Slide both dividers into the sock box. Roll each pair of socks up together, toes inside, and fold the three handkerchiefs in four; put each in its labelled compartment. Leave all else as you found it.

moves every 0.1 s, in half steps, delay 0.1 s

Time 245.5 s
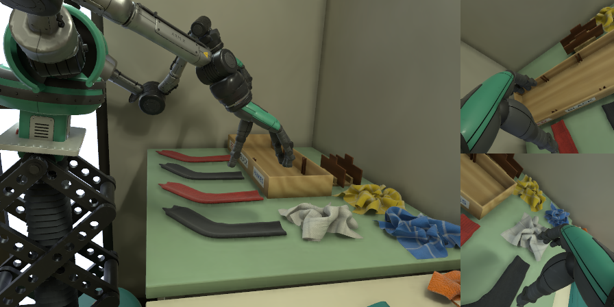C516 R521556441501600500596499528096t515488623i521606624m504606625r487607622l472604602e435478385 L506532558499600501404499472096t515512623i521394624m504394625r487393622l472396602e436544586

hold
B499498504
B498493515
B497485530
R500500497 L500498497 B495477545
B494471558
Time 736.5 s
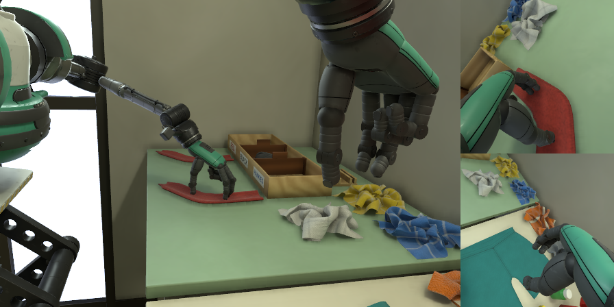C516 R532526335500600500578500562049t515515625i523579626m506579626r490540566l478539559e439490284 L493592483500600500403500524077t515499625i524408625m506407625r490460566l478461559e399521530

L500502500
L499502492500502500500
L500502480500506500500m500501500
L499502467500510500500
L500502463500512500500
L501502461499512502500
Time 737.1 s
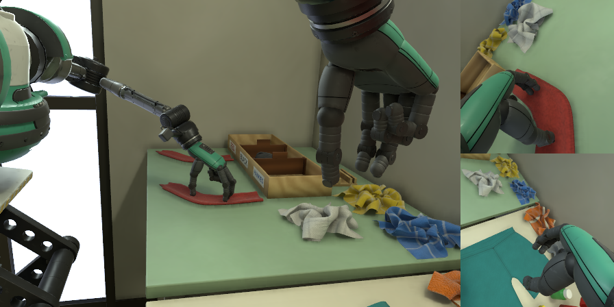C516 R532525335500600500578499562049t515515625i523579626m506579626r490540566l478539559e439490284 L493592480501600500404501528077t515499624i524408625m506408625r490460566l478461559e400522530

L500500463499512502500
L500500463500512500500
L500502463500512500500t501499500m500499500
L500502463500510500500
L500500463500510500500
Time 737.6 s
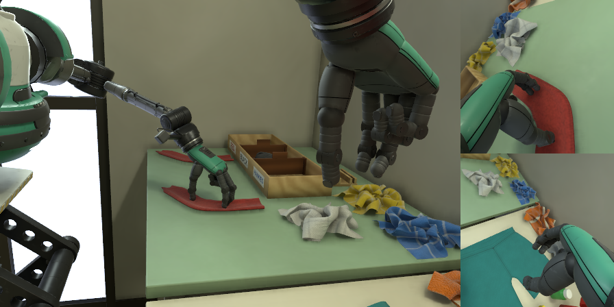C516 R532526335500600500578500562049t515515625i523579626m506579626r490540566l478539559e439490284 L493593471500600500407500538076t515499624i524408625m506408625r490460566l478461559e404525529

L500500463500510500500m501499500
L500500463500512500500
L502502464500512500500
L500502463500512500500
L500500463500510500500
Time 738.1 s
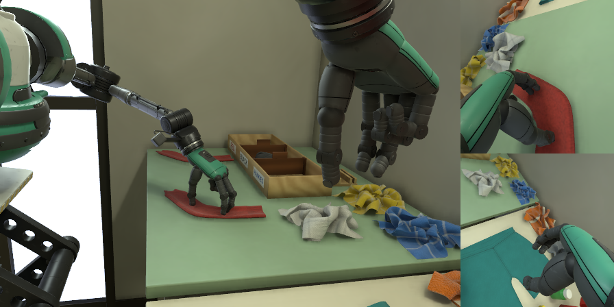C516 R532526335500600500578500562049t515515625i523579626m506579626r490540566l478539559e439490284 L493593461500600500411500546076t515499624i524408625m507407625r490460566l478461559e409528527

L500500463500512500500
L502502464500512500500m500500501
L501502466500510500500
L499500472499508502500m499500501
L499502484
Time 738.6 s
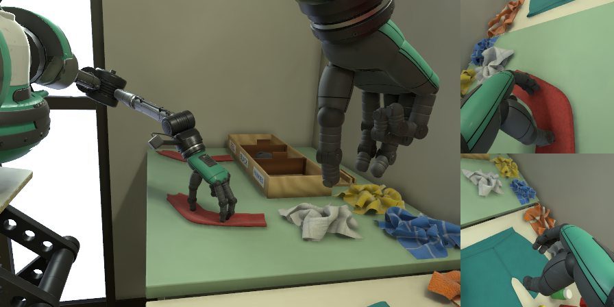C516 R532526335500600500578500562049t515515625i523579626m506579626r490540566l478539559e439490284 L494593452500600500416500554076t515499624i524408625m507407625r490460566l478461559e414530524

hold
L500502500500500500500
Lm501499500
L499498502
L498482506
L497464510
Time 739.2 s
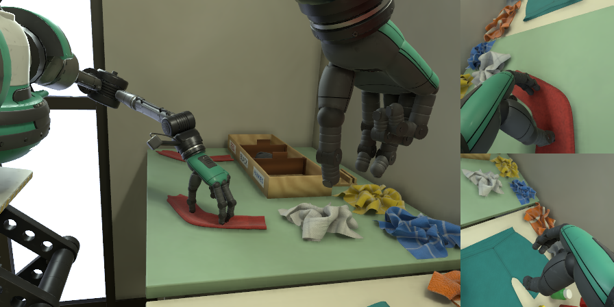C516 R532526335500600500578500562049t515515625i523579626m506579626r490540566l478539559e439490284 L493592450500600500417500556076t515499624i524408625m506407626r490460566l478461559e415531524

L498450513
L495452516
L493462542500496500500
L488478573500492500500
L485488591500490500500
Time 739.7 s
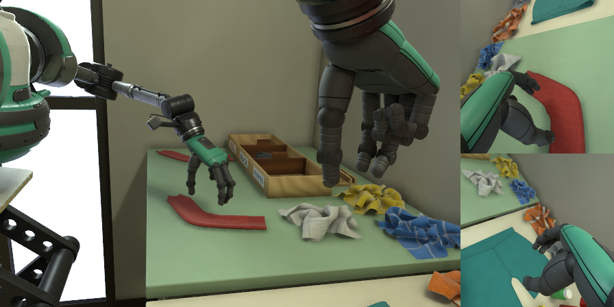C516 R532526334500600500578499562049t515515625i523579626m506579626r490540566l478539559e439490284 L492582457500600500416500555076t515499624i524408625m507407626r490460566l478461559e412526527

L484490593500490500500
L484488593500490500500
L485488594500490500500
L485488594500490503500
L484490593500492503500
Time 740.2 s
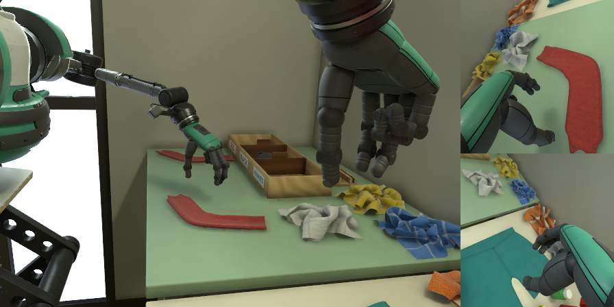C516 R532526335500600500578499562049t515515625i523579626m506579626r490540566l478539559e439490284 L488579480501600500412501547076t515499624i524408625m507407626r490460566l478461559e395517531

L485488591500492500500
L484488593500490500500
L484488593500490500500
L485488594502490501500
L485488594502490501500
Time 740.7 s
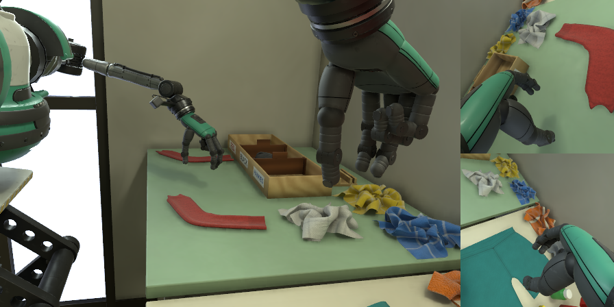C516 R532526335500600500578499562049t515515625i523579626m506579626r490540566l478539559e439490284 L484576503500600500408500540076t515499624i524408625m507407626r490460566l478461559e384510531

L485488591500490500500
L484490593500490500500
L484492593500490500500
L484502593502492501500
L485512594502494501500
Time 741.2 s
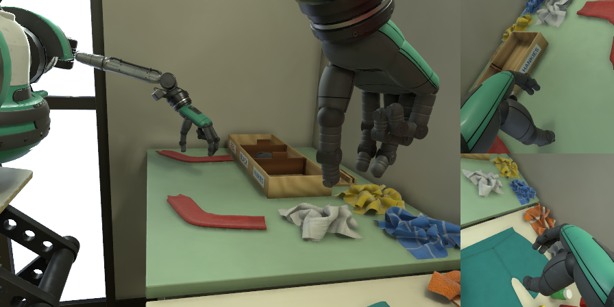C516 R532526335500600500578499562049t515515625i523579626m506579626r490540566l478539559e439490284 L480574526500600500405500532076t515499624i524408625m507407626r490460566l478461559e378505531

L485520594500494500500
L485522594500494500500
L484522595500494500500
L484520595502494501500
L485520594502494501500
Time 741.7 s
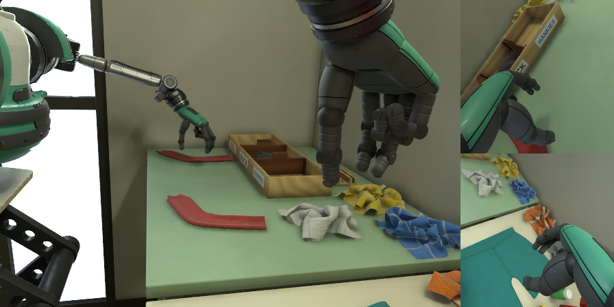C516 R532526335500600500578499562049t515515625i523579626m506579626r490540566l478539559e439490284 L477579550500600500404500528076t515499624i524408625m507407626r490460566l478461559e379507531

L485522594502494501500
L485522594500494500500
L485522588
L490528557
L497536525503498500500
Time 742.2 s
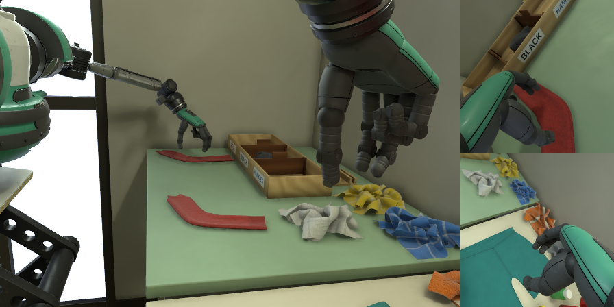C516 R532526335500600500578499562049t515515625i523579626m506579626r490540566l478539559e439490284 L473584573500600499403500524076t515499624i524408625m507407626r490460566l478461559e387513532

L500540503
L498538499e510504500
L500524497
hold
L498504499
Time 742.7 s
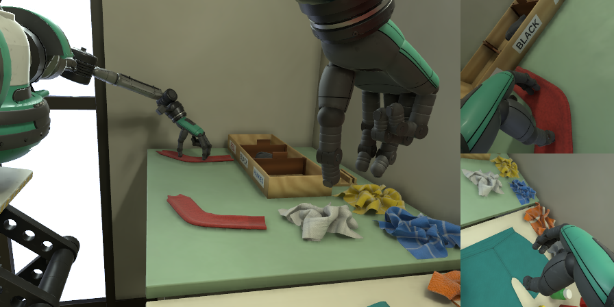C516 R532525335500600500578499562049t515515625i523579626m506579626r490540566l478539559e439490284 L473592574500600500403500523076t515499624i524408625m507407626r490460566l478461559e391515531

hold
L500502500m500501500
hold
Lt499500500
hold
Lm499501500
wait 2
L500500493499502502500
L503502480499504502500
L507502468500506500500
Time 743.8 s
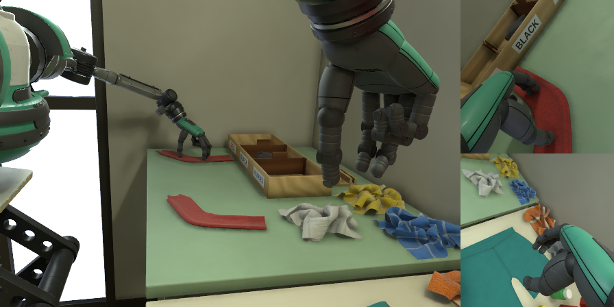C516 R532526335500600500578499562049t515515625i523579626m506579626r490540566l478539559e439490284 L473592573500600500403500523076t515499624i524408625m506408625r490460566l478461559e391515531

L507502463500506500500m501500500
L507500463500506500500t501500500m501499500
L507500463500508500500
L507502463500508500500
L507502463500506500500
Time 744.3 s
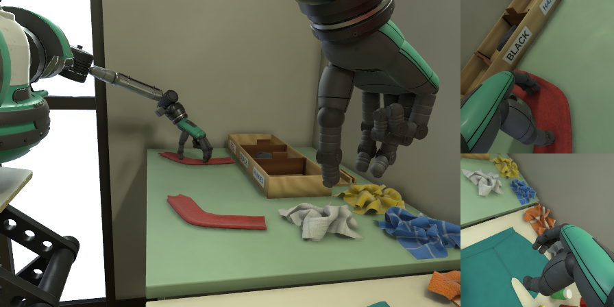C516 R532526335500600500578500562049t515515625i523579626m506579626r490540566l478539559e439490284 L474592565500600500404500528076t515499624i524408625m506408625r490460566l478461559e388514532

L506502462499506502500
L506502462499506502500
L507502463500508500500m500499501
L507502463500508500500
L506502462499508502500
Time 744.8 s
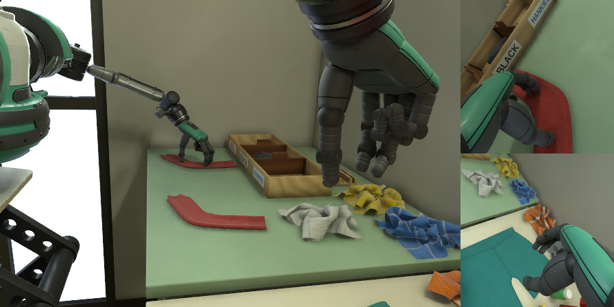C516 R532526335500600500578500562049t515515625i523579626m506579626r490540566l478539559e439490284 L476592556500600500406500534076t515499624i524408625m506408625r490460566l478461559e386513532

L506502462499506502500t500499500
L507502463500506500500m501499500
L506502465500506500500
L506502465499508502500
L507502463499508502500
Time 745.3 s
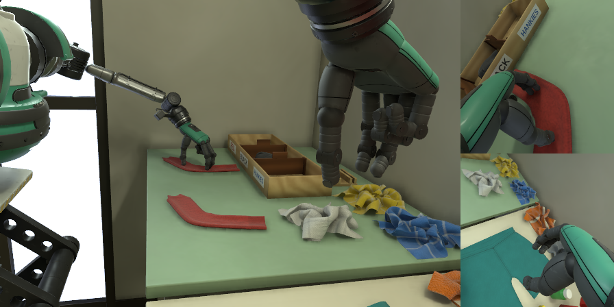C516 R532526335500600500578500562049t515515625i523579626m506579626r490540566l478539559e439490284 L478592547500600500408500539076t515498624i524408625m506408625r490460566l478461559e385512531

L505502469t500501500
hold
hold
hold
L494484505t500497500i500503500m500502500
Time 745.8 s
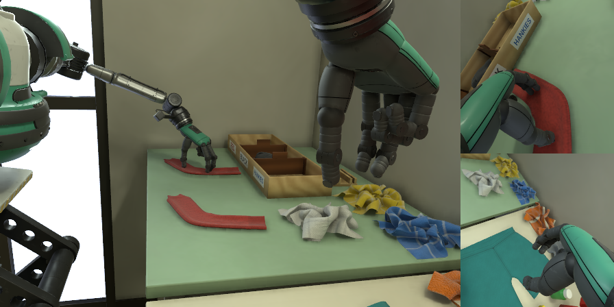C516 R532526335500600500578499562049t515515625i523579626m506579626r490540566l478539559e439490284 L479592541500600500409500542076t515499624i524408625m507407625r490460566l478461559e385512531

L487468510t500496500r500500499
L483454517t500491501i500504501m500505500r500500497l501500498
L480458517500502500500t500491500i500504500m500505500
L477472521500510500500t500499500i500502500m500502500r500500501l500500501
L474488525498516499500t500498499i500503499m500505500
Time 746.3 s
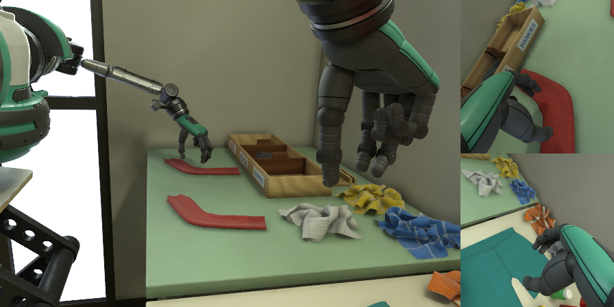C516 R532525335500600500578499562049t515515625i523579626m506579626r490540566l478539559e439490284 L475584544500600500410500543062t515490625i524413626m507413625r490460564l479461557e382509531

L471498529498520499500t500502500i500499500m500501500
L469502529498520499500t500496500i500502500m500502500r500500499
L468502526500522500500t500498500i500503500m500502500r499500500
L468500526500522500500t500496500i500505500m500505500r499500500
L470500527498522499500t500496500i500505500m500505500r500500501
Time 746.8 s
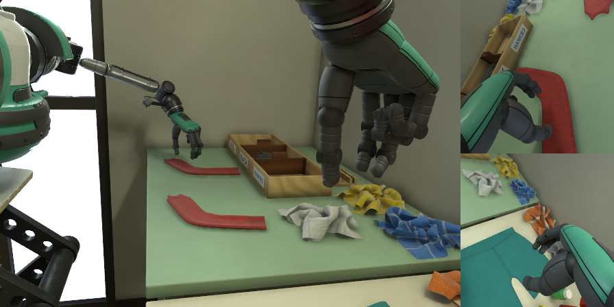C516 R532526335500600500578500562049t515515625i523579626m506579626r490540566l478539559e439490284 L468584551501600500419501558057t515488624i524416625m507416625r490460566l478461560e381508531

L469500529498520499500t500496500i500505500m500505500
L470502527500520500500t500496500i500505500m500505500
L470500527500522500500t500496500i500505500m500505500
L470500527499522502500t500496500i500505500m500505500
L469500529497522500500t500496500i500505500m500505500
